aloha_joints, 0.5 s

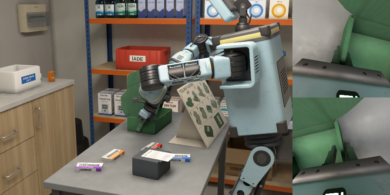R joints 109 19 -123 96 -109 55 -95, 514 -91 57, 33 1 -95, 3 -100 0, 32. L joints 96 29 -114 101 47 -62 91, 513 136 23, 45 1 -89, 2 -100 0, 9. Torso joints 494. Base. Camera -324 1773 641, 43 -87 -24, -90 -44 -1
[1.681, 0.515, -1.994, 1.767, 0.825, -1.076, 1.586, 0.08, 1.910, 0.334, -2.153, 1.676, -1.908, 0.951, -1.653, 0.29, 0.494, 0.000, 0.000, 0.000]

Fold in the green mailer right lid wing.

[1.667, 0.511, -2.000, 1.762, 0.788, -1.073, 1.609, 0.00, 1.945, 0.529, -1.975, 1.603, -1.379, 1.053, -1.792, 0.18, 0.494, 0.000, 0.000, 0.000]
